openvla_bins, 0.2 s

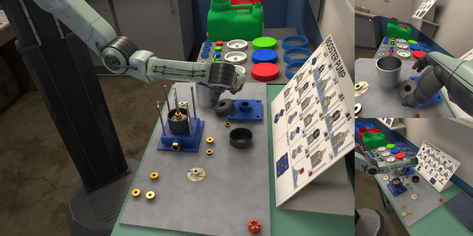R 175 -94 1123, -8 53 85, 63 -64 45, 96, tips 19 -2 148, 31 113 150, 8 113 150, -13 49 80. Base. Camera 1548, -13 -78 -61

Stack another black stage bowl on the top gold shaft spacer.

130 140 138 131 120 122 212 128 128 128 128 128 128 128 128 128 128 128 128 128 128 128
